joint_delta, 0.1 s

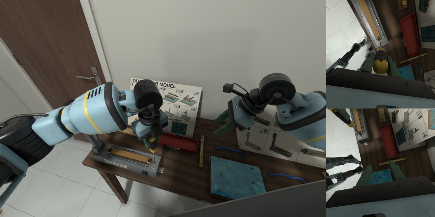R joints 42 59 -18 125 -95 92 -15, 390 -276 270, 22 41 -89, 89 -46 0, 50. L joints 88 9 -79 95 -101 100 111, 397 -28 228, 0 -1 -100, 45 -89 1, 33. Torso joints 509. Base. Head -10 41. Camera 107 -15 642, 74 -14 -66, -18 -98 0

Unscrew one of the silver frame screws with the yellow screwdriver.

R500500500499500500500500 L509502486498510486720467 B500500500 E500500
